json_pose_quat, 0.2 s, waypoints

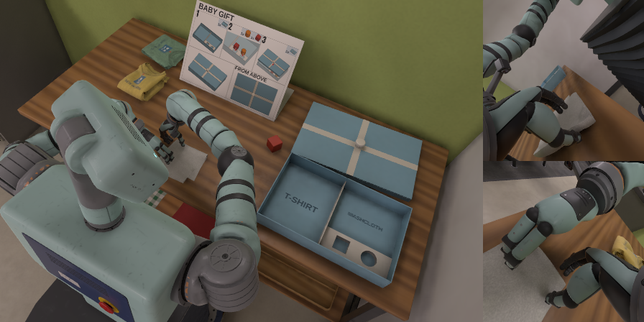R 461 177 29, 1 -32 -95, -3 95 -32, 44, tips 13 10 105, 17 69 105, 3 65 106. L 382 177 29, 1 -34 -94, -3 94 -34, 45, tips 13 -10 104, 18 -67 106, 4 -69 106. Base. Camera -87 -298 994, 51 21 -83, 47 -88 7
{"right": {"position": [0.461, 0.177, 0.029], "rotation": [0.004, -0.017, 0.987, -0.161], "gripper": 0.044, "thumb": [0.013, 0.010, 0.105], "index": [0.017, 0.069, 0.105], "middle": [0.003, 0.065, 0.106]}, "left": {"position": [0.382, 0.177, 0.029], "rotation": [0.003, -0.016, 0.985, -0.172], "gripper": 0.045, "thumb": [0.013, -0.010, 0.104], "index": [0.018, -0.067, 0.106], "middle": [0.004, -0.069, 0.106]}, "base": [0.000, 0.000, 0.000]}

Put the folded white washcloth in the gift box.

{"right": {"position": [0.462, 0.181, 0.028], "rotation": [0.002, -0.017, 0.988, -0.152], "gripper": 0.048, "thumb": [0.013, 0.008, 0.105], "index": [0.017, 0.070, 0.105], "middle": [0.003, 0.069, 0.105]}, "left": {"position": [0.382, 0.182, 0.028], "rotation": [0.000, -0.017, 0.985, -0.169], "gripper": 0.048, "thumb": [0.013, -0.009, 0.105], "index": [0.018, -0.070, 0.106], "middle": [0.004, -0.070, 0.106]}}
